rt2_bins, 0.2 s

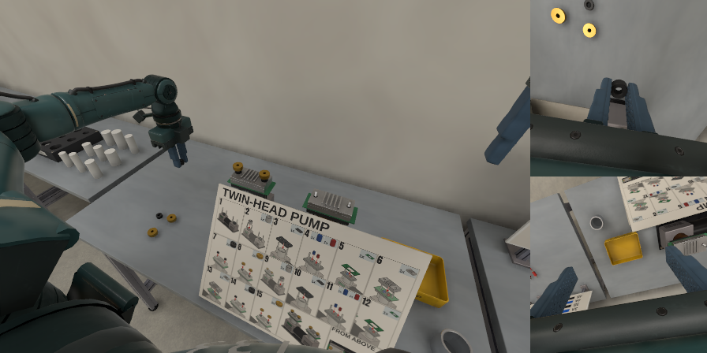R 393 -136 477, 0 0 -100, 0 100 0, 110. L 467 524 207, 0 0 -100, 100 5 0, 19. Base. Head 29 40. Camera 104 41 608, 67 37 -64, 48 -88 0

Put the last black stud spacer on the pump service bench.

0 128 128 128 128 128 128 0 126 138 93 128 128 128 255 128 128 128 128 128
